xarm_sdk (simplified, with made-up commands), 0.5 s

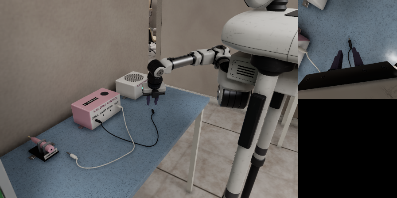R 645 2 77, 25 -16 -96, -59 -81 -2, 30. Base. Camera -17 760 648, 59 -65 -48, -74 -67 0
arm.set_servo_cartesian([645.0, 1.7, 76.8, -179.1, -17.2, -36.5])
arm.set_gripper_position(230)
base.move(0.0, 0.0, 0.0)

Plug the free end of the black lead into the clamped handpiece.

arm.set_servo_cartesian([649.4, -9.5, 61.4, -180.1, -17.6, -36.6])
base.move(0.1, 0.0, 0.0)
